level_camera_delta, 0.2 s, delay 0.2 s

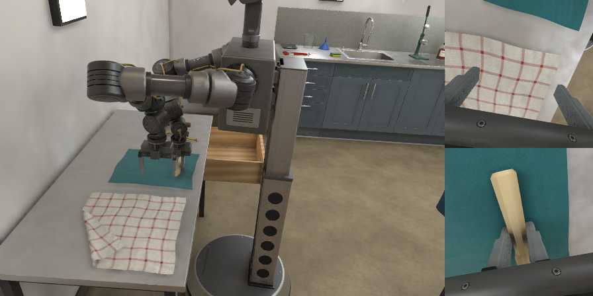R -156 813 1292, 1 100 0, 100 -1 -5, 22. L -206 689 1054, 0 100 0, 100 0 -6, 110. Base. Camera 1631, 3 48 88, 100 -5 0

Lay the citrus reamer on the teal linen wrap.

R500501499500500500529 L500500500 B500500500
